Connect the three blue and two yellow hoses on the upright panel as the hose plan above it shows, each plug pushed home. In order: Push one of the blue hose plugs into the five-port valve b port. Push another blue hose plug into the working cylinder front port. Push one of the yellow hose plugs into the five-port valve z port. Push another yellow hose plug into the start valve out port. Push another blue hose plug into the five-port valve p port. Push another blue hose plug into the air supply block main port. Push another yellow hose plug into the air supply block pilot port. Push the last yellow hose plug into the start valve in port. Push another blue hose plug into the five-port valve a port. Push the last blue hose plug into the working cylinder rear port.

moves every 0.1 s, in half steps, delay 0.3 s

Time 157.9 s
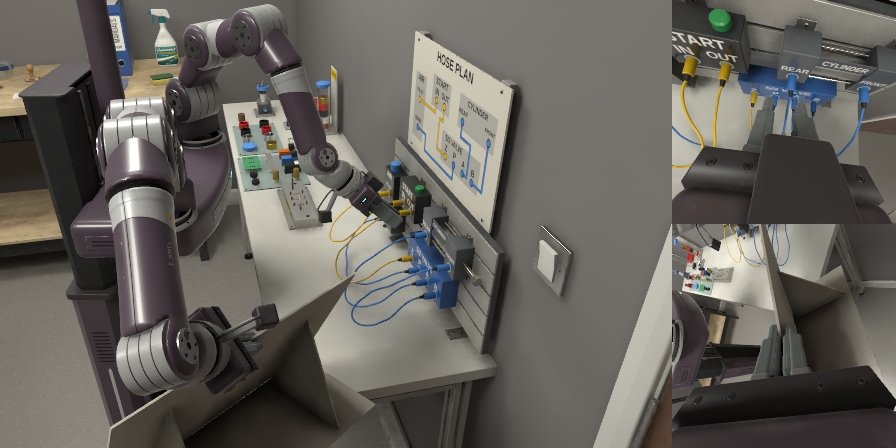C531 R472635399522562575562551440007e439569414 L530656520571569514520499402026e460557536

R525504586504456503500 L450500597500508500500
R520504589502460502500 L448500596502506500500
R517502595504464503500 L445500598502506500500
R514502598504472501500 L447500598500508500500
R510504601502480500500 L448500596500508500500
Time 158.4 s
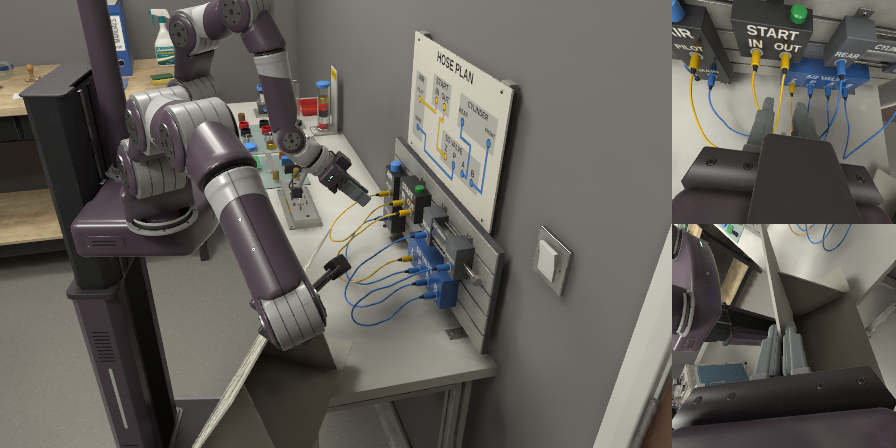C531 R482637423485560578580554474007e455567425 L515655543572568508512499401026e453549550

R506504603500484502500 L448500596502506500500
R502504602502484502500e511490530 L448500596502506500503e503494574
R498506601502484502500 L446500594502508500500
R495506603500484502500 L444500593502508500508
R495504603500486500500 L442500593502506498500
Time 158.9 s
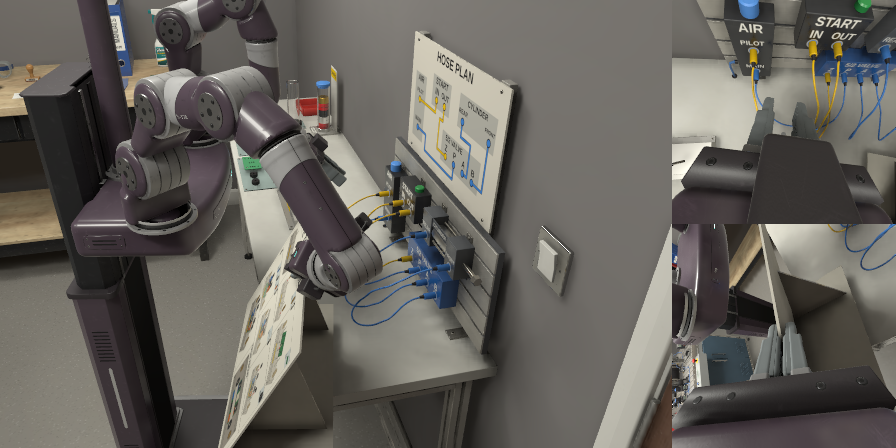C531 R486639449464560572584554496007e464561440 L501655568573569503505499400026e448547568

R493504602502486500500 L438500592502506498505
R495504603502484502500 L437500590502508500500
R498504599502484502500 L439500590502508500506
R506508591500488502500 L441500589502506500500
R514510578500490500500 L440502585502506500500
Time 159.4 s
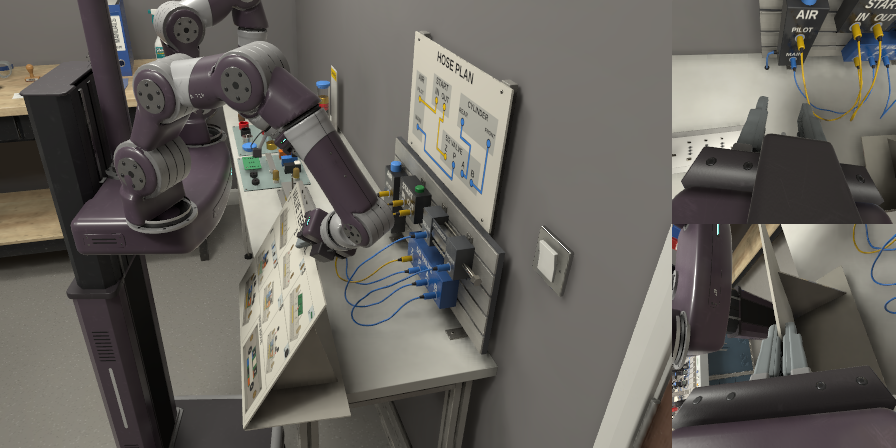C531 R485642477453559565583555510007e469557457 L487654592573568497497499400039e443546593

R529512562502494498500 L451502568502506502500
R540514548503500496500 L465500548
R546516535 L484500523
R552514528501502496500 L494500509500500500503
R549510519501502496500 L500498502
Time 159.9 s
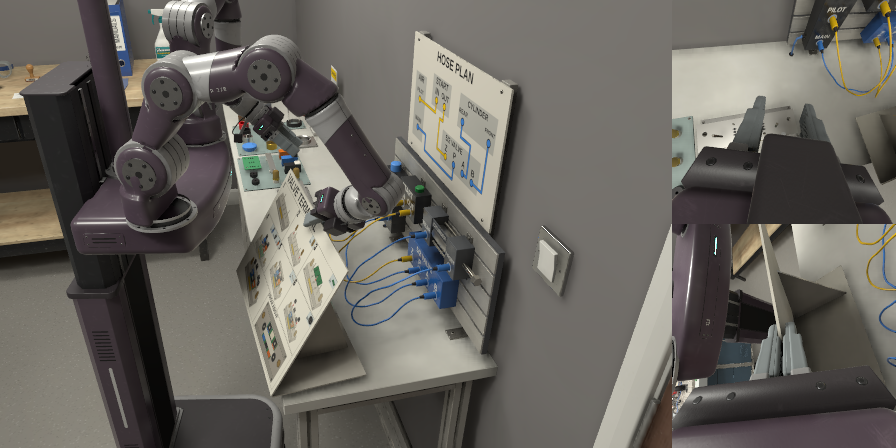C531 R488645500445559559581555521007e474560471 L472655613573568492489499401045e427546613

R546504515501504496500
R543500512503502496500
R543500508501502494500
R543502508501502494500
R543502508501502494500
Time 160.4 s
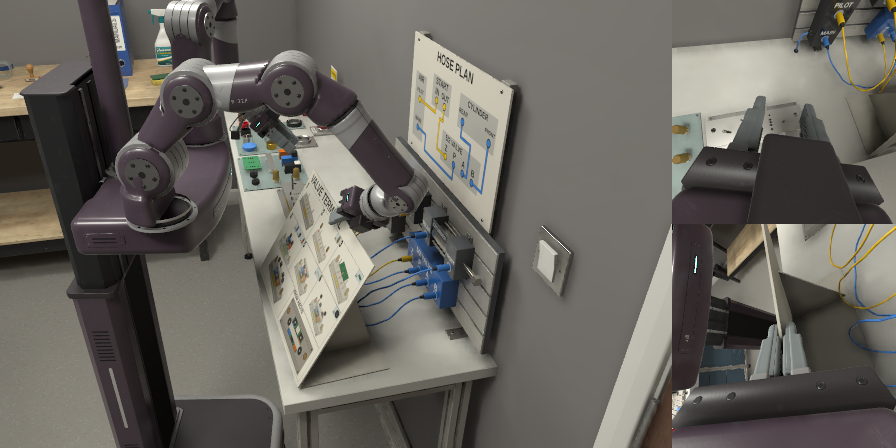C531 R500648508447560560582553521007e481567475 L470655617573568491489499401045e425546615

R541502508501502494500
R535504507
R520504504499502496500
hold
hold
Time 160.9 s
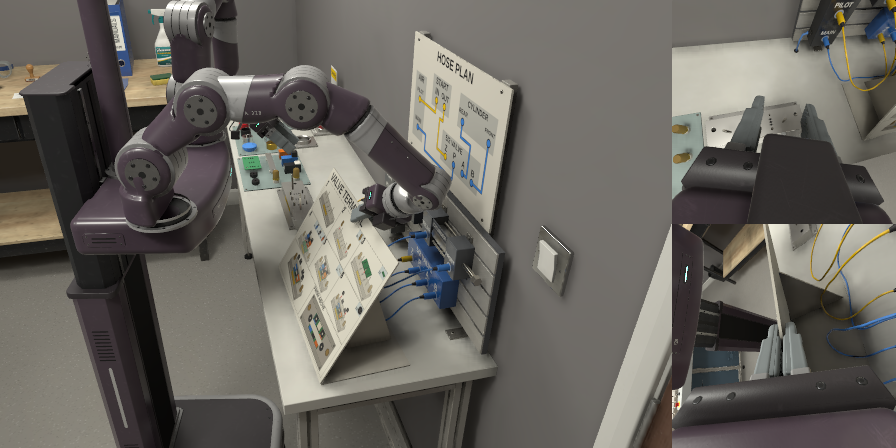C531 R512648511448561560584550522007e486573476 L470655617573568491489499401048e425546615

hold
hold
L498498498
L499498496
hold
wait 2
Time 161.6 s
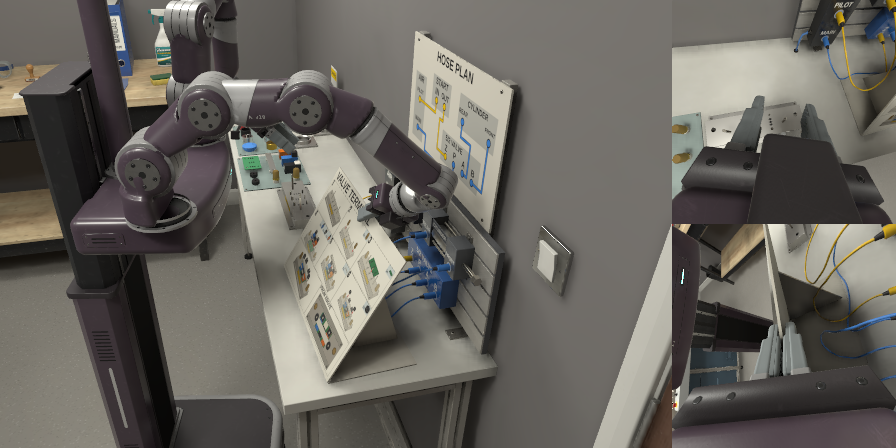C531 R514648511449561560584550522007e487575477 L470655616573568491489499401048e425546615

R500504498499502496540
R500504498499502496540
R500500498498502498537
L498498498
hold
hold
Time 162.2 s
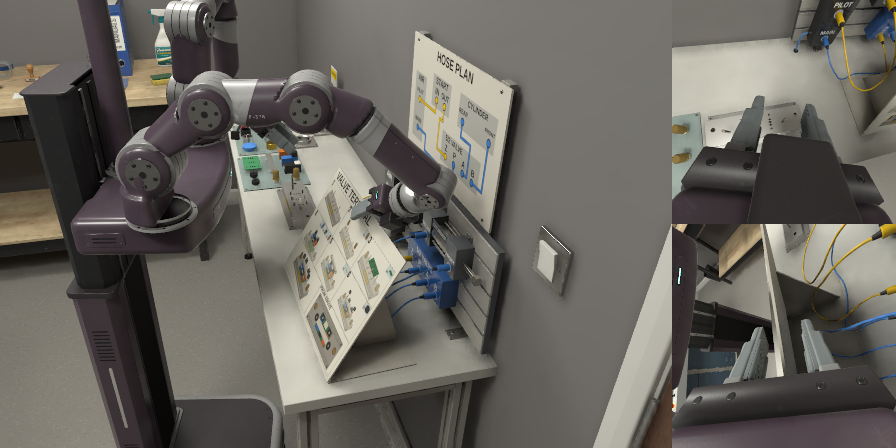C531 R514649511450562560585549521047e487574477 L470655616573568491489499401048e425546615

hold
R498498500
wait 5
R499500496
hold
hold
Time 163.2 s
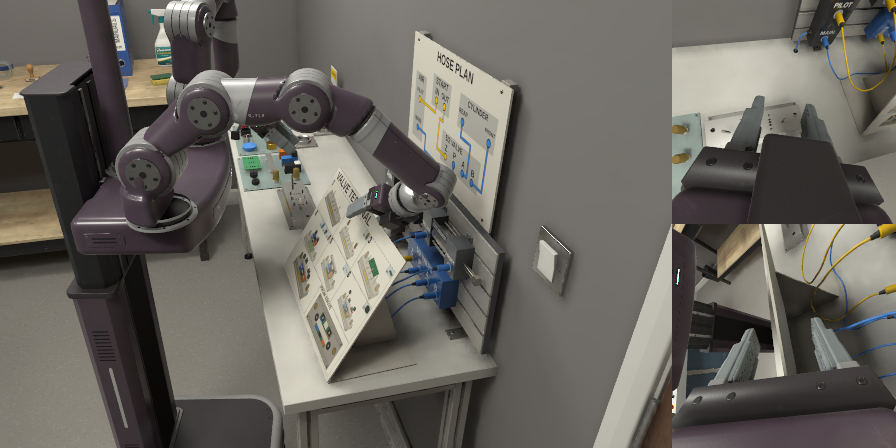C531 R514649511450562560585548520064e487574477 L470655616573568491489499401048e425546615

hold
R500478490503500496500
R506456481503500492500
R509442473502500488500
R508438469503500486500
R493442458504500489500
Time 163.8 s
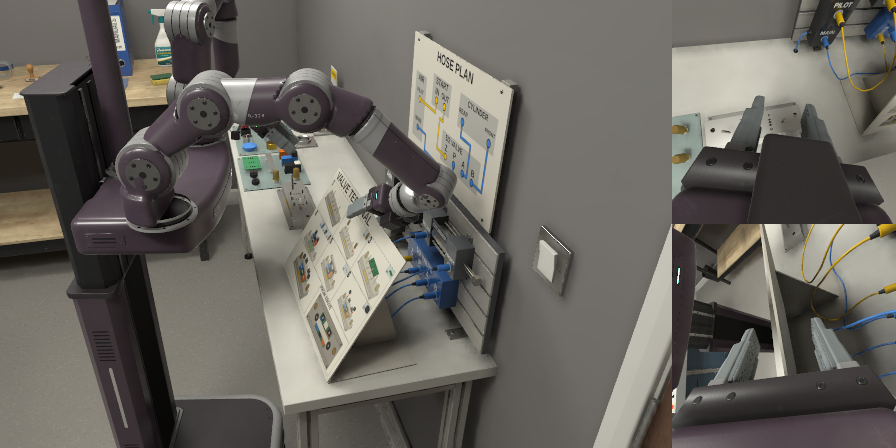C531 R515647510451562561586547521064e486573476 L470655616573568491489499401048e425546615

R476452445503500492500
R455470433
R443482424
R439486422
R439486424
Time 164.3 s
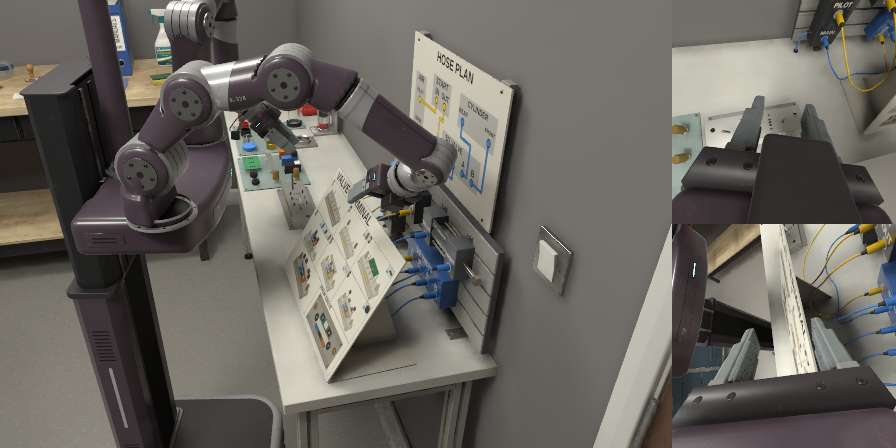C531 R514633500458566563590537521064e479561470 L470655616573568491489499401048e425546615

R450490440
R465494459
R481496480
R493498493
hold
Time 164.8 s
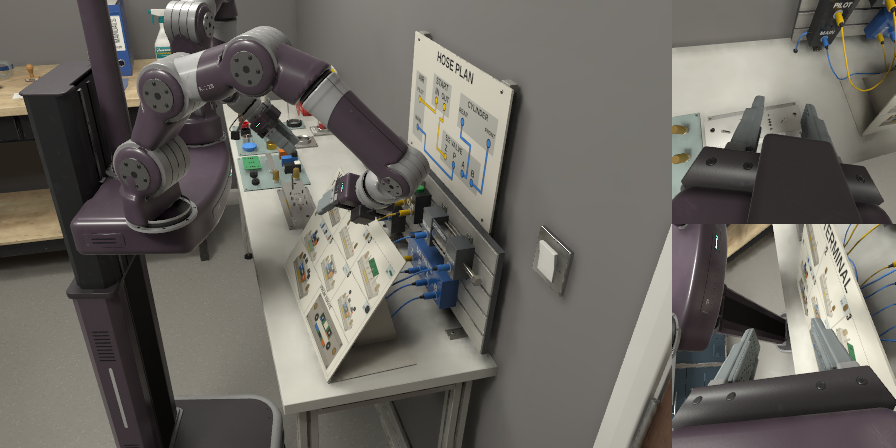C531 R500629481459566563591537521064e470553462 L470655616573568491489499401048e425546615

hold
hold
hold
hold
hold
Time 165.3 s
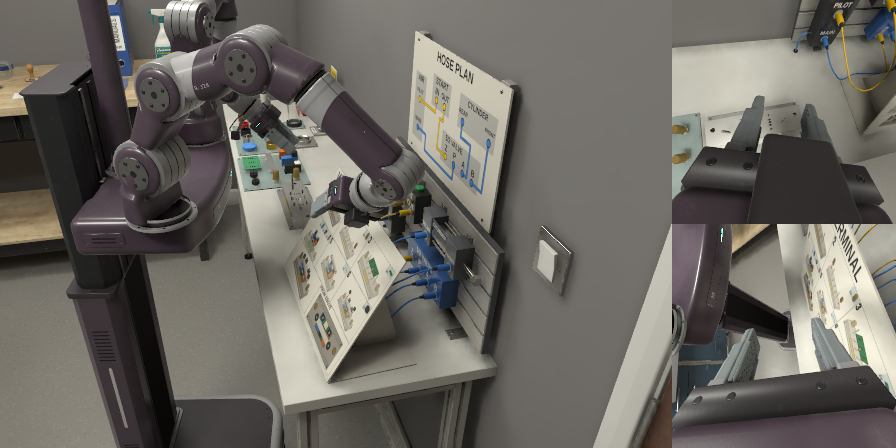C531 R498629479458566563590537521064e469553460 L470655616573568491489499401048e425546615

hold
hold
hold
hold
hold
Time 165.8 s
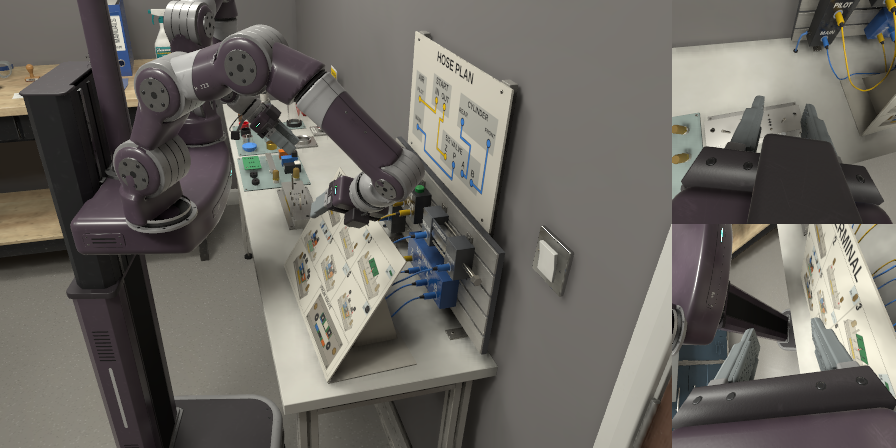C531 R498629479458566563590537521064e469553460 L470655616573568491489499401048e425546615

hold
hold
hold
hold
hold
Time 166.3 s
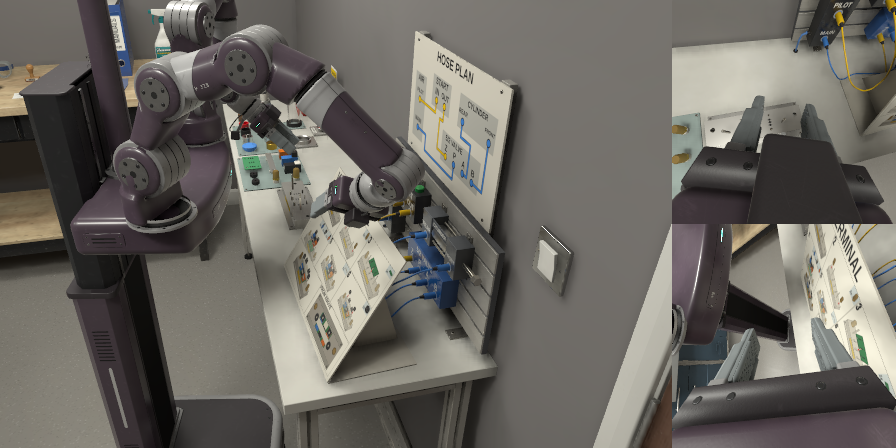C531 R498629479458566563590537521064e469553460 L470655616573568491489499401048e425546615

done
